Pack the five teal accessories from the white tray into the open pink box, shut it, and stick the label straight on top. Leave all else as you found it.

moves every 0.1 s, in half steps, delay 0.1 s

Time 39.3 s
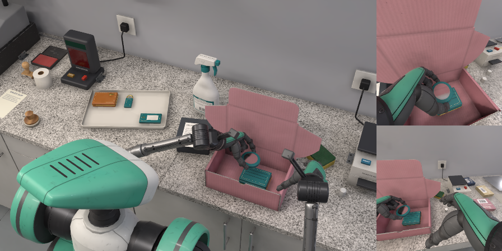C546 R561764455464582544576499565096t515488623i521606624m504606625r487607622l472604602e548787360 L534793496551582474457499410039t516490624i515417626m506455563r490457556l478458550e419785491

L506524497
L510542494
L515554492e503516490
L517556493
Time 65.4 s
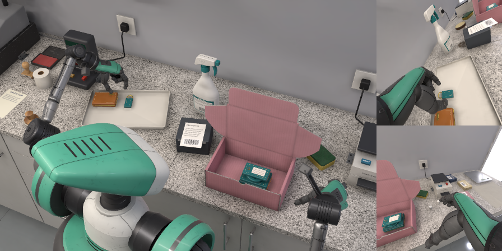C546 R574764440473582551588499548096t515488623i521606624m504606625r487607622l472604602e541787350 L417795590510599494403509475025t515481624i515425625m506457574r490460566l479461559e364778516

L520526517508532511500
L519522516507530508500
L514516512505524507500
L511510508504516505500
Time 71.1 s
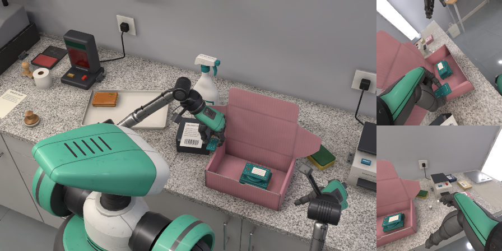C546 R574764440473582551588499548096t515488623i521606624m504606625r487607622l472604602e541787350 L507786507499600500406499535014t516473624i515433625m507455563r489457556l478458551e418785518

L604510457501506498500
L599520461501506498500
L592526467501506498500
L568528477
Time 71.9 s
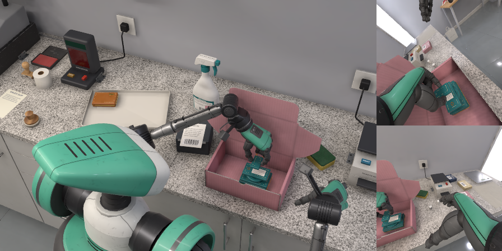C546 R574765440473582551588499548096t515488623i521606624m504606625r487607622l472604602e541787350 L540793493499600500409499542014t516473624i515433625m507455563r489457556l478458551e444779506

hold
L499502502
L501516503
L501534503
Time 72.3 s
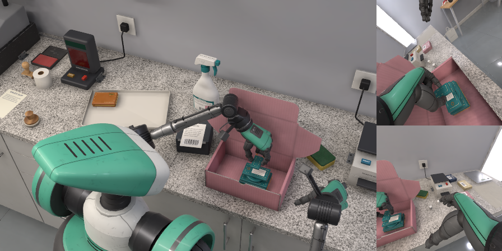C546 R574764440473582551588499548096t515488623i521606624m504606625r487607622l472604602e541787350 L540793493500600500409500542014t516473624i515433625m507455563r489457556l478458551e443779506

L501544503
L502544501
L500534500
L498522499
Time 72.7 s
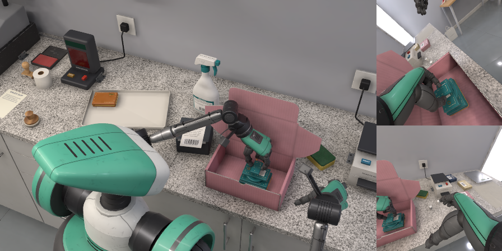C546 R574764440473582551588499548096t515488623i521606624m504606625r487607622l472604602e541787350 L541801494500600500409500542014t516473624i515433625m507455563r489457556l478458551e442783505

L498510499
L500502500
hold
hold
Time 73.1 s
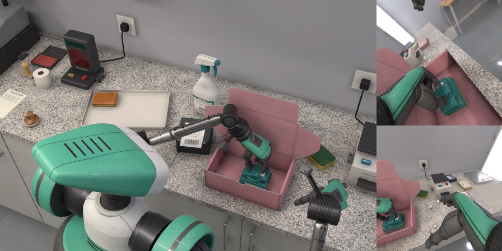C546 R574764440473582551588499548096t515488623i521606624m504606625r487607622l472604602e541787350 L541804494500600500409500542014t516473624i515433625m507455563r489457556l478458551e441784505

Lt501489497i502512497
Lt500496499i500504499
Lt500501500i500499500
Lt500501500i500498500
Lt500501500i500498500
Lt500502500i500497500
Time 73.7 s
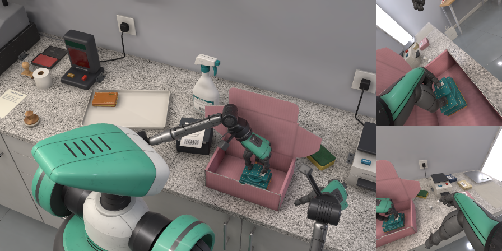C546 R574764440473582551588499548096t515488623i521606624m504606625r487607622l472604602e541787350 L541804494500600500409500542017t515475624i515432625m507455563r489457556l478458551e441784505

Lt500505500i500494500m500500502r500501501l500501501
Lt500506500i500493500m500501506r501503503l500502504
Lt500506500i500494500r500502506l500501503
Li500495500m500500506l501502503
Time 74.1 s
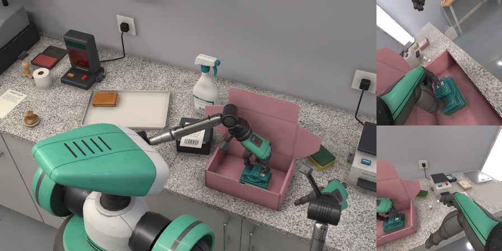C546 R574764440473582551588499548096t515488623i521606624m504606625r487607622l472604602e541787350 L541804494500600500409500542023t515480624i515427625m507456567r490460558l478460554e441784505

Lm500500506r500500503l501501504
Lt500499500i500498500r500500505l501501505
Lt500491499i500507499m500500502r500500503l501500502
L500500500t501484498i501514498m500500497r500499499l501499498
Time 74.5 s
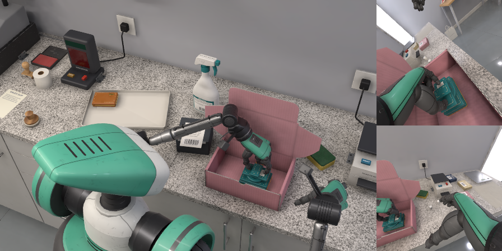C546 R574764440473582551588499548096t515488623i521606624m504606625r487607622l472604602e541787350 L541804494500600500409500542026t515482624i515424625m507456573r490460564l479461559e442784505

L500496500t501482497i501517498r500500497
L500478500t501489498i501510499m500500497r500500497
L498458499501498498500t500498500i500502500m500500497r500500497l500500498
L490444502499490497500t499505501i500496501m500500497l500500498
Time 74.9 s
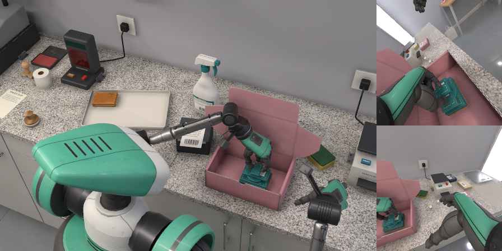C546 R574765440473582551588499548096t515488623i521606624m504606625r487607622l472604602e541787350 L541801494500600500409500542013t516472623i515432625m507456570r490460562l479460556e442784505

L484440505497478494500t499504501m500500499r500499499e483486520
L478456507495470493500m500500502r500499502l500500502
L474476507493468492500t500503500m499500506r500500503
L472488506493466492500t500504500i499498500
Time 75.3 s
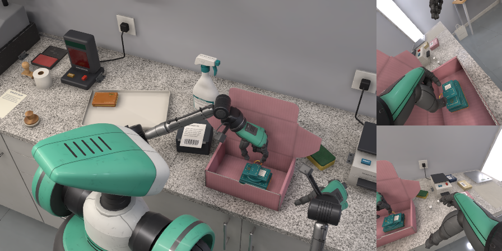C546 R574764440473582551588499548096t515488623i521606624m504606625r487607622l472604602e541787350 L537791495504600498404505526019t515477624i515428626m507456569r490459561l479460556e439781508

L474490507494464490500m500500504r500500502l500500502
L474490507494464490500r500500502e459514519
L474492507494466490500r500500502l500500502e457502523
L472492506493466492500r500500502e461504518
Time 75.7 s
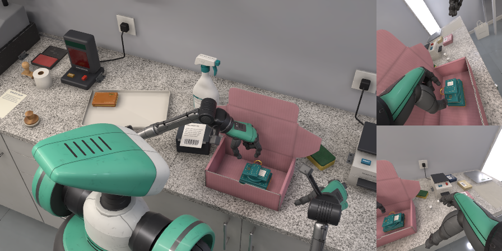C546 R574765440473582551588499548096t515488623i521606624m504606625r487607622l472604602e541787350 L532789496513599495401513500024t515480624i515426626m506457574r490459564l478460558e431786512

L472492506491466491500
L474494507491466491500l501500501
L474492507493466492500
L472492506493466492500
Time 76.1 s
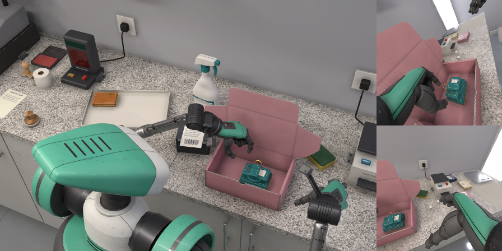C546 R574764440473582551588499548096t515488623i521606624m504606625r487607622l472604602e541787350 L527788498521598494405519474024t515480624i515426626m507457574r490459566l479461559e423788514

L473492504493464492500
L475492505493464492500
L475492505494466490500
L474492507494466490500
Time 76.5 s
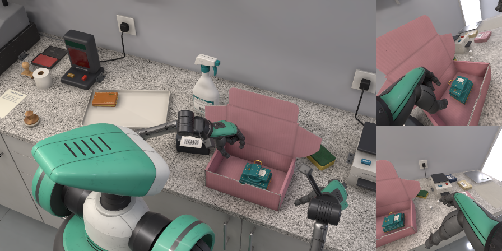C546 R574764440473582551588499548096t515488623i521606624m504606625r487607622l472604602e541787350 L521786499529596495417523449024t515480624i515426626m507457574r490459566l479461560e420791514

L472492506495466493500
L473492504495466493500
L476492503493466492500
L476492503493466492500e502502496
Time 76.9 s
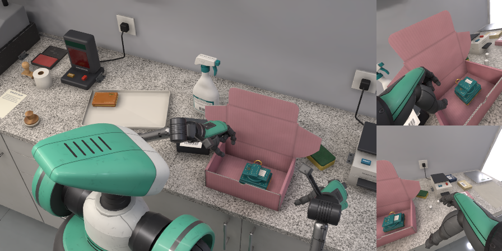C546 R574764440473582551588499548096t515488623i521606624m504606625r487607622l472604602e541787350 L516784500536593500435525429024t515480624i515426626m507457574r490459566l479461560e418794513

L478494504495468493500e503500499
L482496504497476494500
L487496502497484496500
L495496502498492499500
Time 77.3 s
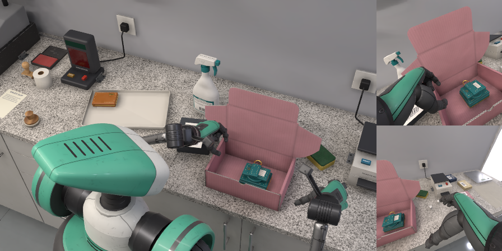C546 R574765440473582551588499548096t515488623i521606624m504606625r487607622l472604602e541787350 L512783502541591504452525416024t515480624i515426626m507457574r490459566l479461560e418795513

hold
L500500500
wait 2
Lt500504501i501495501m499500504r500501501
Lt500513501i501487501m499495522r500502514l501502505
Lt500522501i501477500m497472544r498490539l501501525
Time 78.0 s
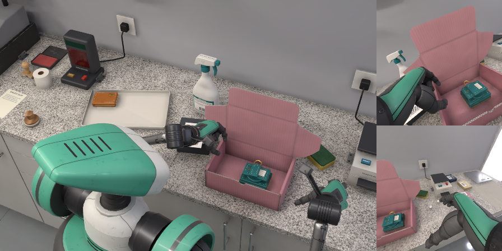C546 R574764440473582551588499548096t515488623i521606624m504606625r487607622l472604602e541787350 L511783502541591504454525415025t515481625i515425626m506457575r490460566l479461560e419795512

Lt501523499i505477499m497448544r496453553l497477545
Lt501517498m497449526r496436539l490444539
Lt500511497i504491498m501468506r500453515l492441518
Lm501484499r501479500l495459497
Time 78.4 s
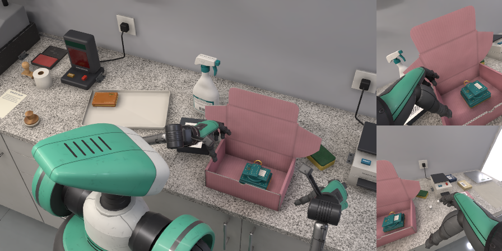C546 R574764440473582551588499548096t515488623i521606624m504606625r487607622l472604602e541787350 L511783502541591504454525415087t515506625i519399625m503411626r486420622l476438607e419795512

Li501497499m501491499r501489498l500483493
Ll501493496
Ll501497498
B498498501
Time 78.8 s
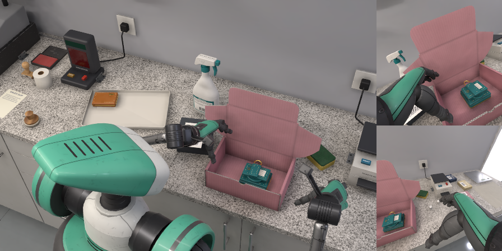C546 R574764440473582551588499548096t515488623i521606624m504606625r487607622l472604602e541787350 L511783502541591504454525415096t515512623i521395625m504394625r488395622l472399604e419795512

B491493503
B482486505
B474480507
B468475509
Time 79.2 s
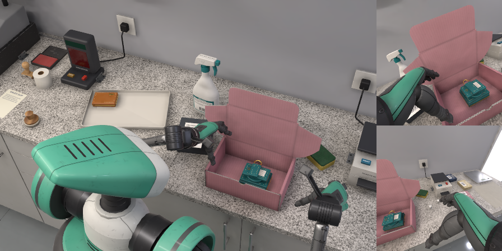C546 R574765438473582550587499549096t515488623i521606624m504606625r487607622l472604602e542787346 L511783499541591504455524414096t515512623i521396625m504394625r488393622l472398603e418795508

B465472510
B464471510
B466473509
B470477509
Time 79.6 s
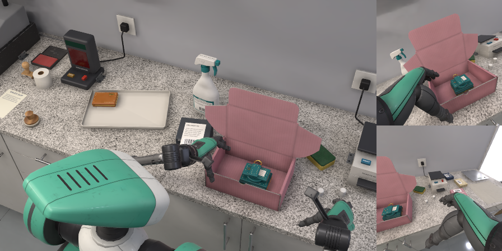C546 R574764422472582550586499551096t515488623i521606624m504606625r487607622l472604602e544787331 L509782481541591506457525413096t515512623i521396625m504394625r488393622l472398603e416795489

L499500502 B476482507
B484487505
hold
hold
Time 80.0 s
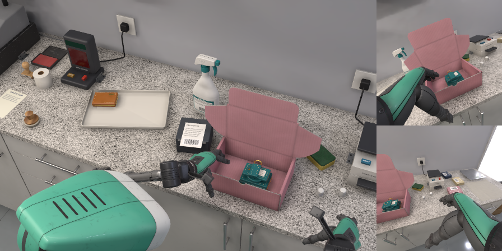C546 R574764411471582549585499553096t515488623i521606624m504606625r487607622l472604602e546787319 L508782468541591507459525412096t515512623i521396625m504394625r488393622l472398603e415795475

hold
hold
hold
hold
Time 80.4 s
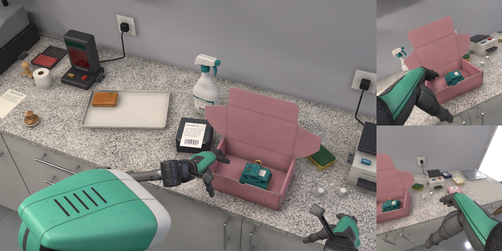C546 R574765412471582549585499553096t515488623i521606624m504606625r487607622l472604602e547787320 L508783470541591506459524412096t515512623i521396625m504394625r488393622l472397603e415795475

hold
hold
hold
hold
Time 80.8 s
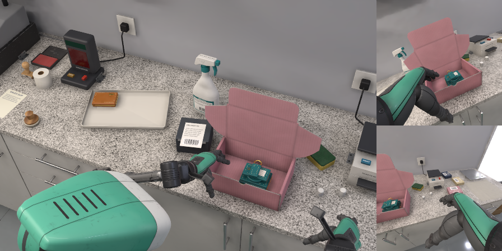C546 R574764411471582549585499553096t515488623i521606624m504606625r487607622l472604602e547787319 L508783469541591507459525412096t515512623i521396625m504394625r488393622l472397603e415795474

hold
hold
hold
hold
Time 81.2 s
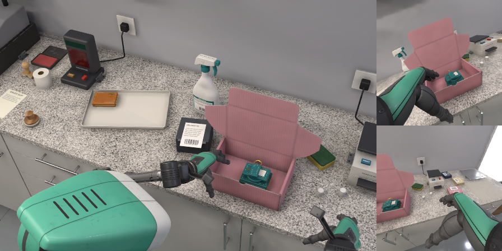C546 R574764411471582549585499553096t515488623i521606624m504606625r487607622l472604602e547787319 L508783469541591507459525412096t515512623i521396625m504394625r488393622l472397603e415795475

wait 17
R506498501501502498500
R513496500500504496500e503506508
R522492500501506494500e505510516
R530490502503508490500e506512523
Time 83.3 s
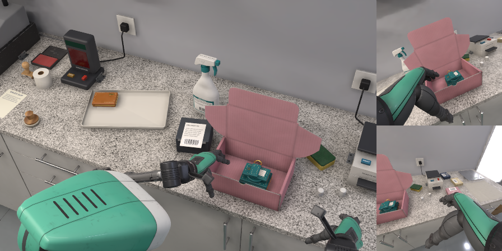C546 R576764412473582550586497551096t515488623i521606624m504606625r487607622l472604602e547788320 L508783469541591507459525412096t515512623i521396625m504394625r488393622l472397603e415795475

R537488503502510488500e507512526
R541484503501514485500e510512532
R546480503501516485500e511512540
R548476507502516483500e513512545
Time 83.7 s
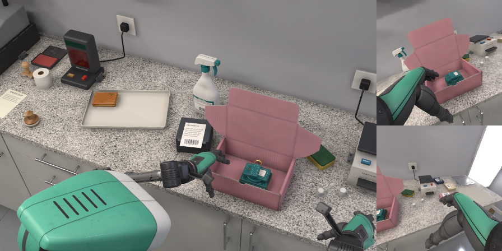C546 R585761412486584553589488544096t515488623i521606624m504606625r487607622l472604602e549790326 L508783469541591507459525412096t515512623i521396625m504394625r488393622l472397603e415795475

R549470510500516482500e516508551
R545470517501514485500e516506560
R540472532503508490500e517504567
R528480560506496497500e514502577
